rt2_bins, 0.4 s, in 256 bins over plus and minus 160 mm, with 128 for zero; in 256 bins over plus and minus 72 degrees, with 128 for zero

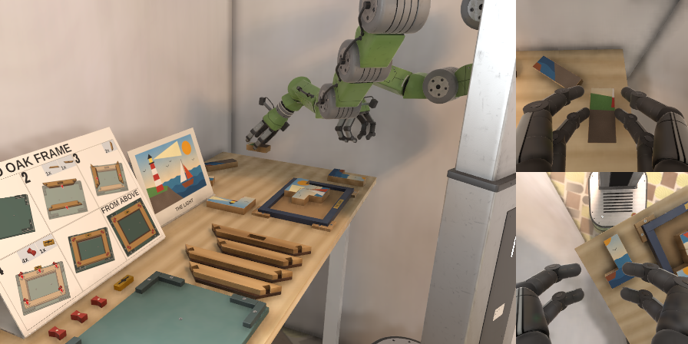R 414 -132 129, -21 0 -98, 0 100 0, 48, tips 18 -32 131, 18 32 131, -18 31 131, -18 -32 130. L 722 46 87, 58 27 -77, 41 -91 0, 49, tips 18 33 146, 18 -32 147, -18 -24 150, -18 26 151. Base. Camera -581 1079 570, 73 -59 -34, -62 -79 2

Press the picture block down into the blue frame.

0 128 128 128 128 128 128 158 128 128 128 128 128 128 128 128 128 128 128 128 92 142 129 128 128 128 156 128 128 128 128 128 128 128 128 128 128 128 128 128 128 128
